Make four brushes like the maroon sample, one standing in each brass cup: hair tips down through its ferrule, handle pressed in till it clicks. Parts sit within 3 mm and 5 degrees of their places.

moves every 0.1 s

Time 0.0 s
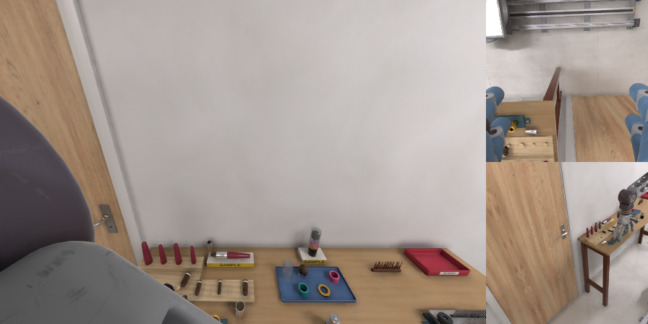C520 R380580259500600500400500501126t518426647i518574647m482574647r482426647e474507250

hold
B500501499
B500505498
B500510496
B500515494
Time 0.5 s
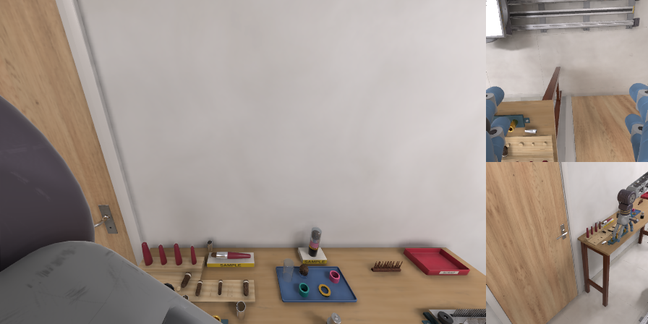C520 R380580259500600500400500501126t518426647i518574647m482574647r482426647e474507250

B500520492
B499525490
B499530488
B499534486
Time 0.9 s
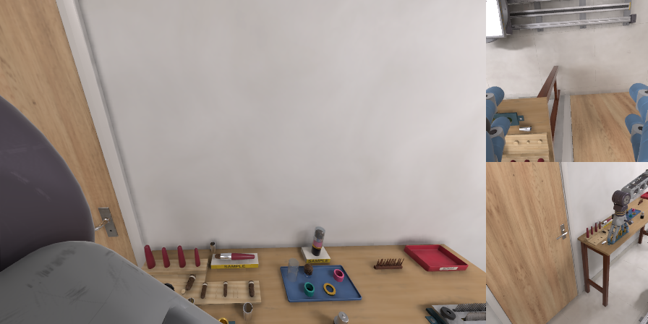C520 R380580259500600500400500501126t518426647i518574647m482574647r482426647e474507250

B498538484
B497543482
B497547481
B496551479
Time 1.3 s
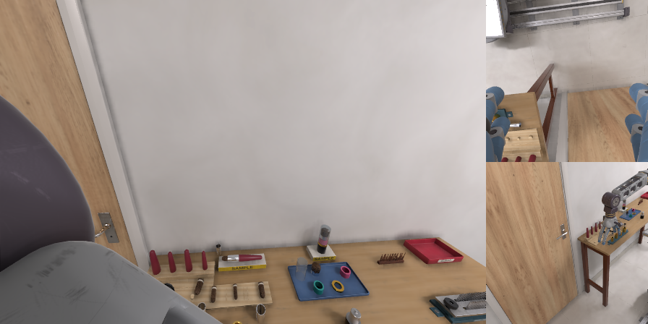C520 R380580259500600500400500501126t518426647i518574647m482574647r482426647e474507250

B495555478
B494559476
B492562475
B490564474
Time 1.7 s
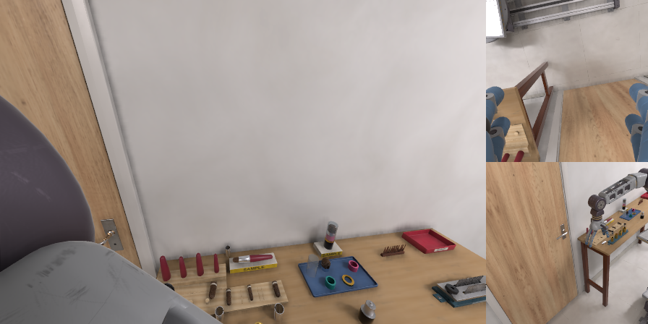C520 R380580259500600500400500501126t518426647i518574647m482574647r482426647e474507250

B489567473
B487569472
B485571471
B484572470
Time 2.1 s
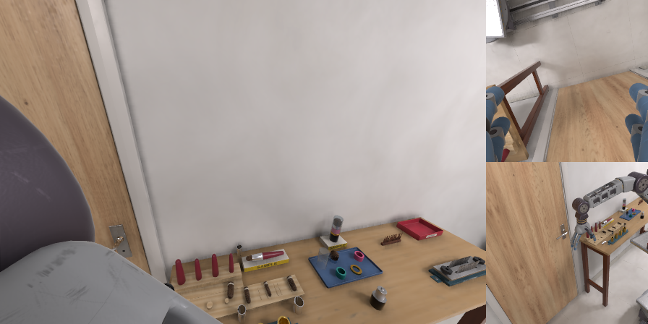C520 R380580259500600500400500501126t518426647i518574647m482574647r482426647e474507251

B482573470
B479574470
B477574470
B476574469
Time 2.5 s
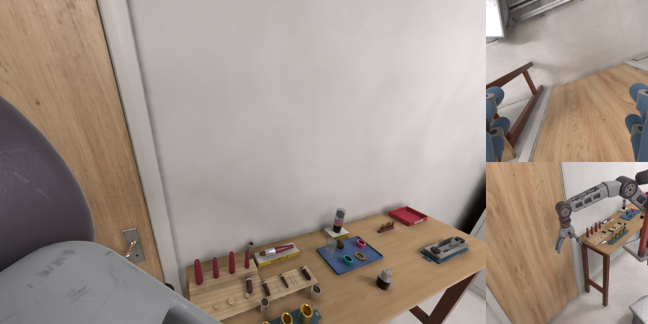C520 R380580259500600500400500501126t518426647i518574647m482574647r482426647e474507250

B475573469
B473571469
B472569470
B471568471
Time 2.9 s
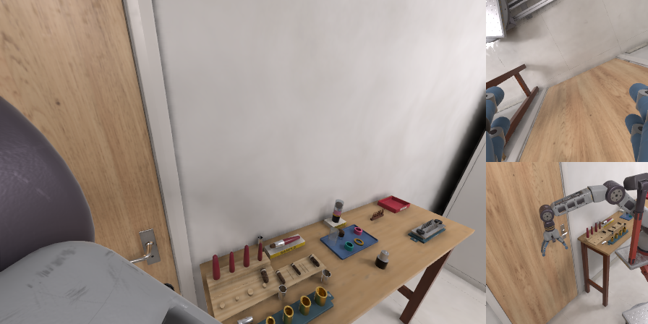C520 R380580259500600500400500501126t518426647i518574647m482574647r482426647e474507250

B470566471
B470563472
B470560473
B469557474
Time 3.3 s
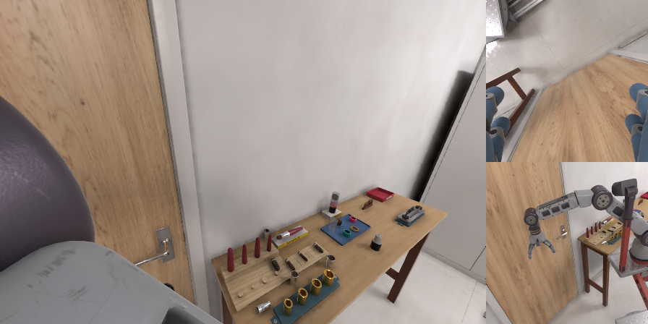C520 R380580259500600500400500501126t518426647i518574647m482574647r482426647e474507250

B470554475
B471551476
B471547477
B472543479
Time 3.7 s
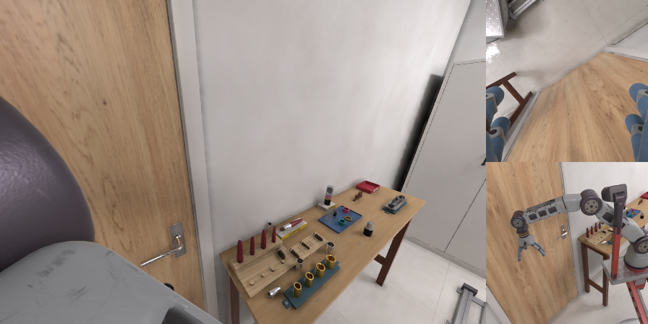C520 R380580259500600500400500501126t518426647i518574647m482574647r482426647e474507250

B475539481
B477535482
B478531484
B480528486
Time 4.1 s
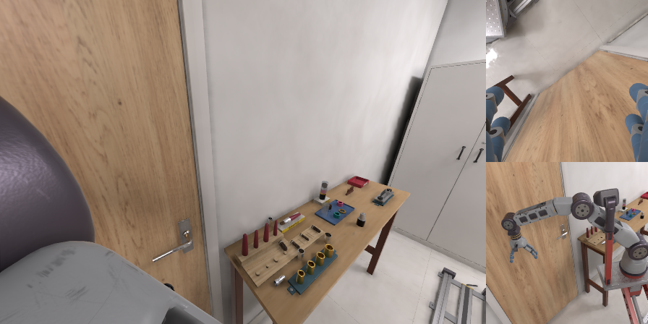C520 R380580259500600500400500501126t518426647i518574647m482574647r482426647e474507250

B482524488
B485520489
B488516491
B491511494
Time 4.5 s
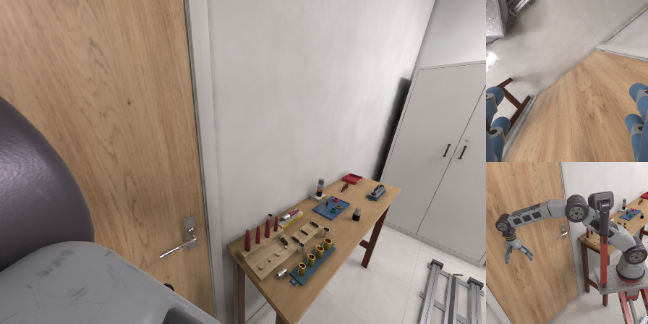C520 R380580259500600500400500501126t518426647i518574647m482574647r482426647e474507250

B494507496
B497504498
hold
hold
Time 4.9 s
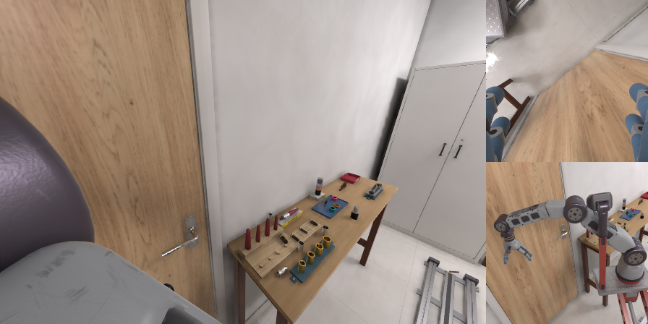C520 R380580259500600500400500501126t518426647i518574647m482574647r482426647e474507250

hold
hold
R501507503500502500500t500502500i500498500m500498500r500502500
R503517507500505500500t500505500i500495500m500495500r500505500
R506531514500510500500t500509500i500492500m500492500r500508500
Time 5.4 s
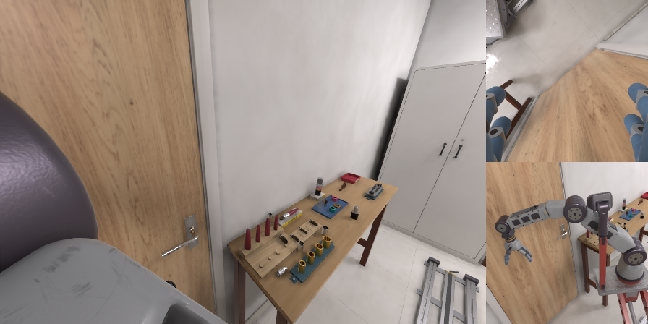C520 R381583261500600500400500504126t518429647i518571647m482571647r482429647e474507251

R510541518500513500500t500510500i500490500m500490500r500510500
R513548522501515500500t500510500i500490500m500490500r500510500
R516548522501516500500t500507500i500489500m500489500r500511500
R519547523501516501500t500506500i500489500m500489500r500511500
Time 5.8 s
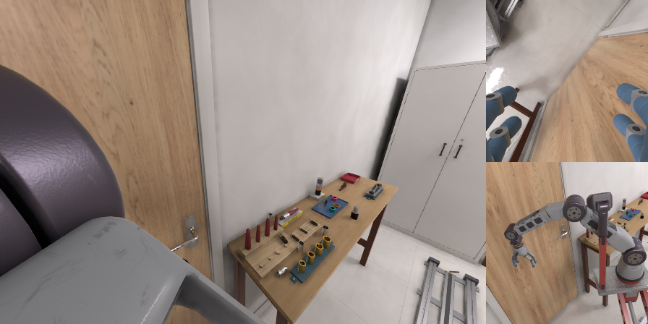C520 R386602269500600501403500525102t518441647i518559647m482559647r482441647e474508255

R522545524501516501500t500505500i500489500m500489500r500511500
R526543524501516500500t500506500i500489500m500489500r500511500
R530540525501516500500t500507500i500489500m500489500r500511500
R535534525502516501500t500508500i500489500m500489500r500511500
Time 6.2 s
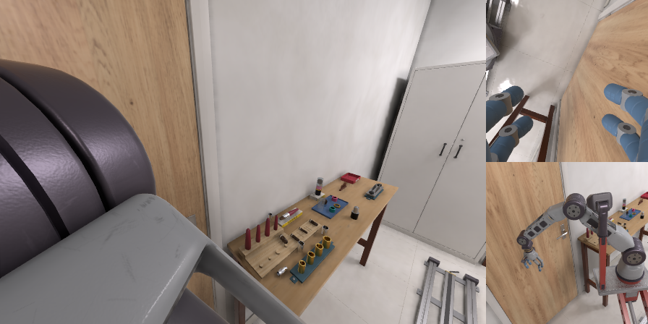C520 R397620280500600502412499547081t518448647i518545647m482545647r482455647e475508260

R539529525502516501500t500508500i500489500m500489500r500511500
R544523524502516501500t500508500i500489500m500489500r500511500
R547517524502515501500t500509500i500488500m500488500r500512500
R550510523502515501500t500509500i500494500m500494500r500506500
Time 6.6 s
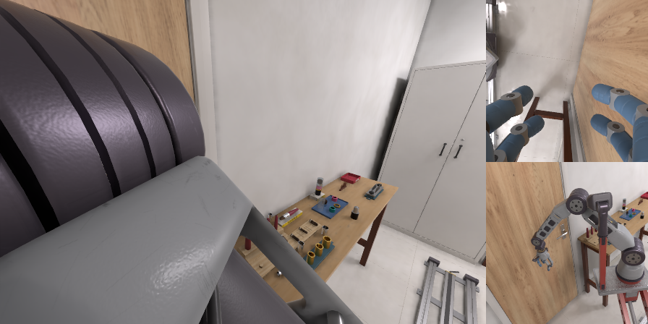C520 R415631290499600505425496566058t518459647i518532647m482532647r482468647e481504266

R551505523501516500500t500509500i500494500m500494500r500506500
R552500521501516500500t500510500
R552497521502516501500t500502499i500497499m500497499r500503499
R552494520502516501500t500511497i500483495m500483495r500517495
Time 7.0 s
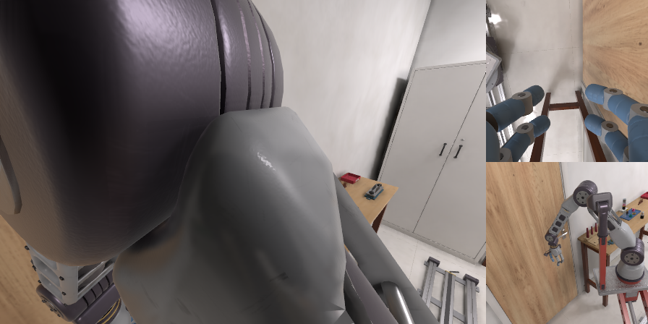C520 R436631300498600507443493582042t518469647i518527647m482527647r482473647e493496270

R551492520502516501500t500502500i500499500m500499500r500501500
R551490520502516501500t500504501
R551489521502516501500t500500501
R551489521502516501500
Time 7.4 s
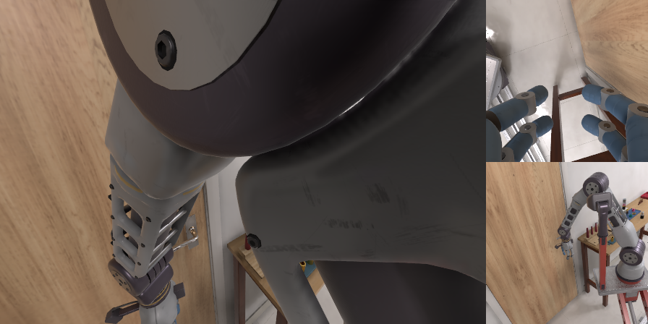C520 R458627309498599510463490593035t518473647i518525647m482525647r482475647e507489271

R551489521502516501500
R550489521503515501500
R550489522503515502500
R550489523503516502500
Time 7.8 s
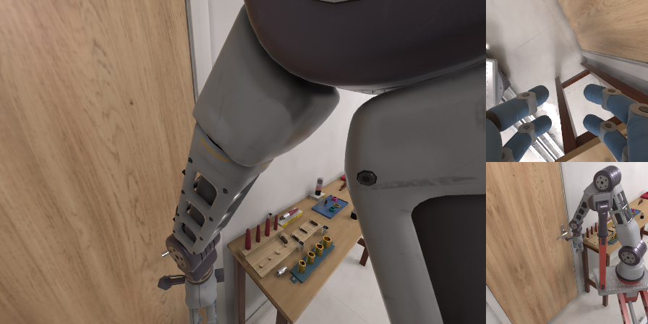C520 R479623318498599513486486598035t518474646i518526647m482526647r482474647e521484271

R550489524502516502500
R549490524502516502500
R549491525503516502500
R548492526503516502500
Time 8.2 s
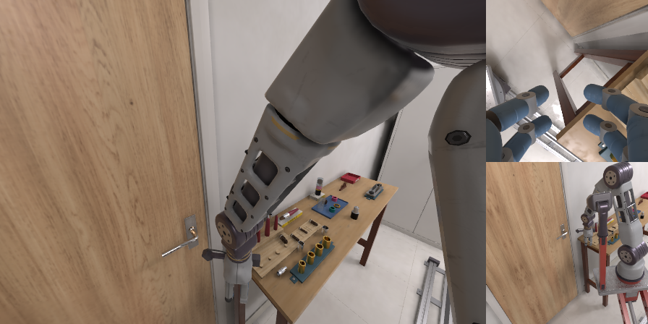C520 R500619328497598517510483598036t518474646i518526647m482526647r482474647e532481270

R549492526503516503500
R549494527502515503500
R548495528502515503500
R547496530503516503500
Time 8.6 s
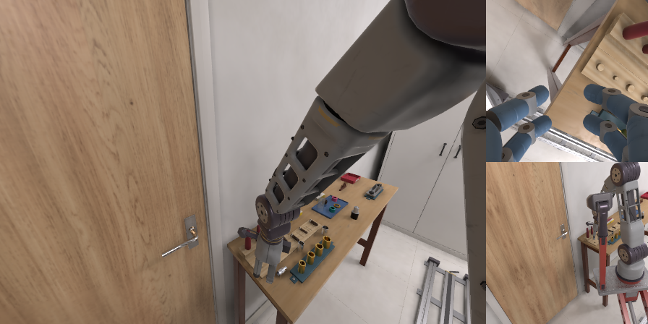C520 R521616340496598521532482593036t518474646i518526647m482526647r482474647e541480271

R548497529503516503500
R547499531503516503500
R547500531503515503500
R546502532503515504500
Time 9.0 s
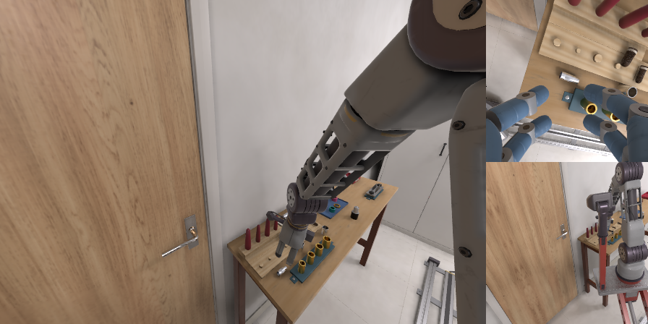C520 R541615353496597525554481582036t518474646i518526647m482526647r482474647e547481277

R545503532503515504500
R544505533503516504500
R544506534503516504500
R544508535503515505500
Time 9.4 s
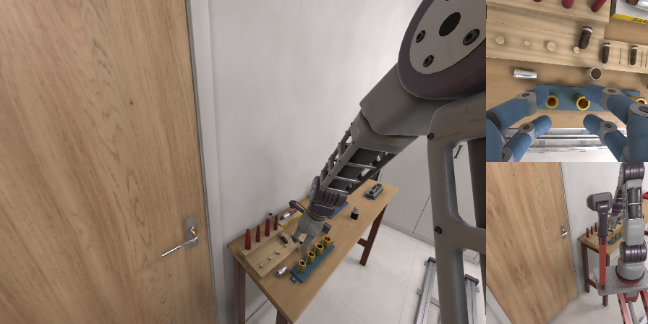C520 R559617367496595530572482567036t518474646i518526647m482526647r482474647e555486287

R543509535503515505500
R542510535503515505500
R541511535504515505500
R541513536504515506500
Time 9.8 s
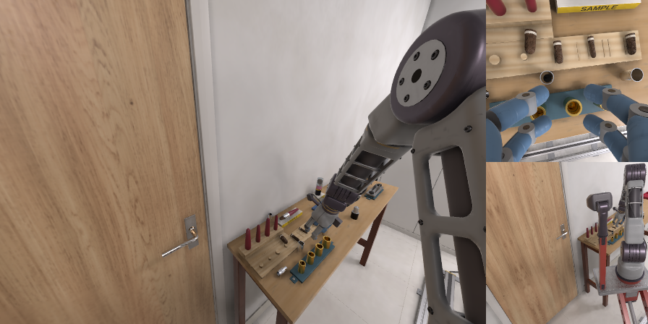C520 R577621382495594534586486549036t518474646i518526647m482526647r482474647e564493298

R540514537503515506500
R539515537503515506500
R538516537504515506500
R536517536504514506500
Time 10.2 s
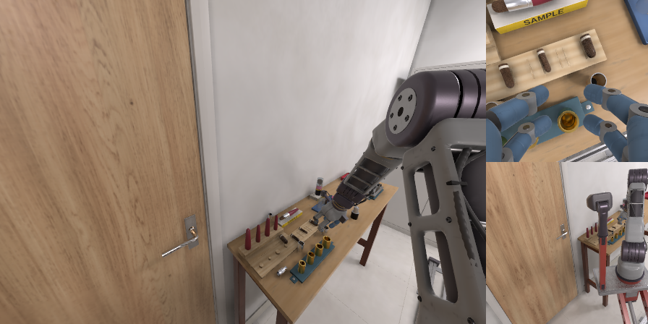C520 R594627398495592539596493528036t518474646i518526647m482526647r482474647e575504310

R533517534503513506500
R525513526502510505500
R517509517502507503500
R508503509
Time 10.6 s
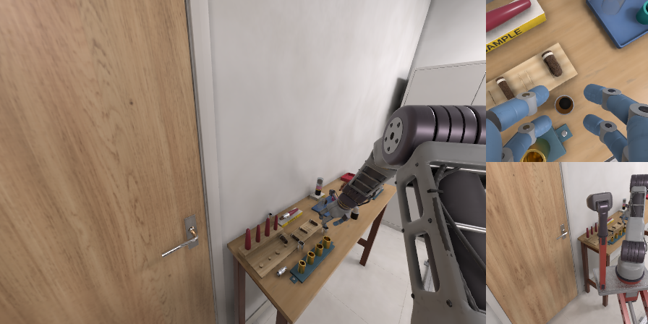C520 R605633410494590543599500514036t518474646i518526647m482526647r482474647e582514317

hold
hold
hold
R496503503
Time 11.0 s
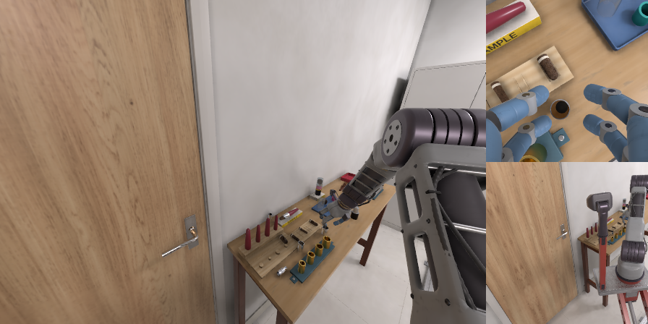C520 R606633411495590544599500513036t518474646i518526647m482526647r482474647e582514318

R492508507
R492516507
R494521505t500501500i500498500m500498500r500502500
R497520503t500505500i500494500m500494500r500506500
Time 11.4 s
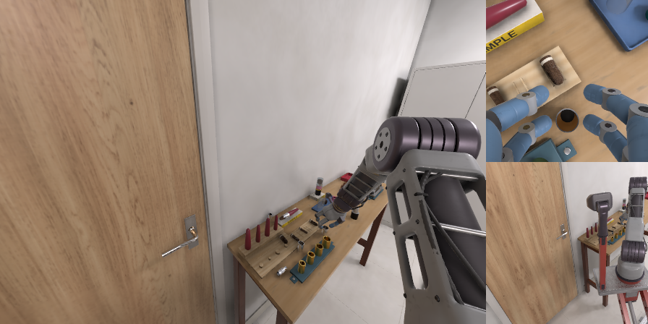C520 R603640413494590543599500513034t518475646i518525647m482525647r482475647e581518321

R499515501t500508500i500491500m500491500r500509500
R501508500t500510500i500494500m500494500r500506500
R501503500t500505500i500494500m500498500r500502500
Rt500499500i500498499m500497499r500503499
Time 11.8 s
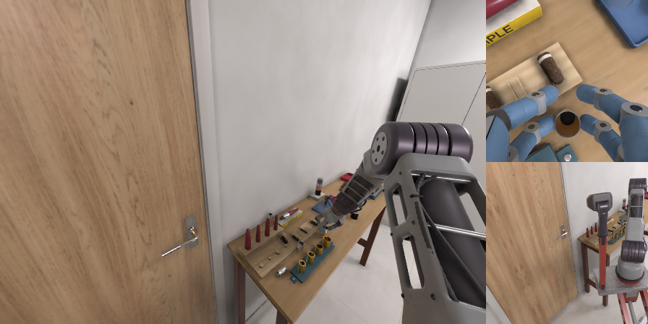C520 R603643413495590544599500513017t518484646i518517647m482520647r482480647e582521323

Rt500501499i500494498m500492497r500508497
Rt500505498i500490496m500487496r500513496
Rt500508497i500488496m500484495r500516495
Ri500492497m500485495r500515495
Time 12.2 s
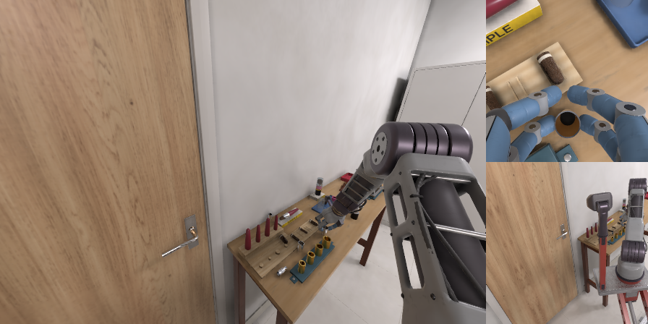C520 R603643413495590544599500513002t518489644i518507643m482519647r482481647e582521323

R500499500
R500493500
R499485498
R496474491
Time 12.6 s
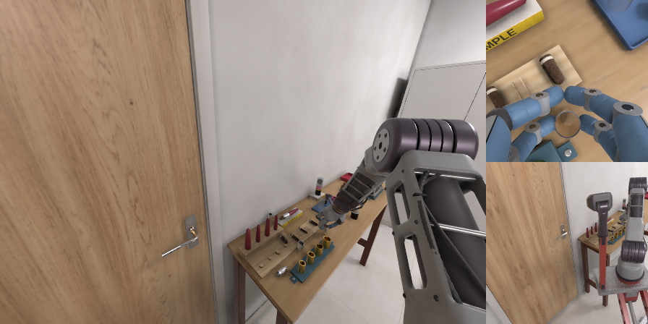C520 R602639413495590544599500513000t518490643i518505642m482519647r482481647e581519321

R493467482500498500500
R488468471500496500500
R485474464500495500500
R485482465500495500500
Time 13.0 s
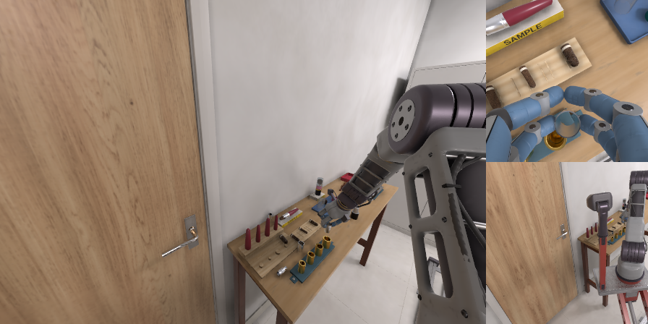C520 R597627400493590544598499518000t518490643i518505642m482519647r482481647e578506311

R488490471499496501500
R493502482
R497509491
R498509497
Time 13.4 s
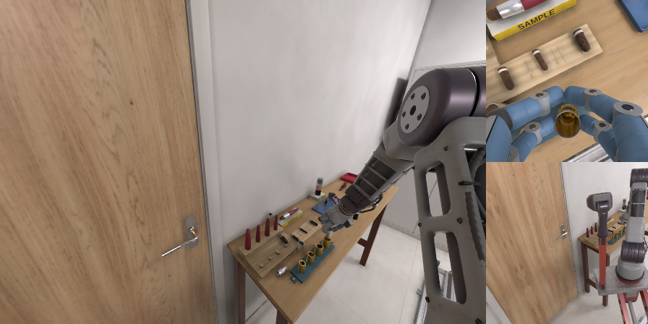C520 R595628393491590543598500521000t518490643i518505642m482519647r482481647e576502306

hold
hold
hold
R501503501501500499500
R502506502
